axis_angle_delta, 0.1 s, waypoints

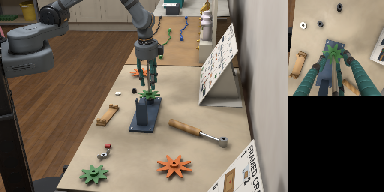R 548 -159 107, 9 5 -99, 87 48 10, 52. Base. Camera 43 -1511 792, 29 84 -46, 94 -35 -4

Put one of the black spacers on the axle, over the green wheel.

position: 0.5 0.6 0.9; rotation: 0.42 -0.79 0.44 0.6
base: 0.0 0.0 0.0
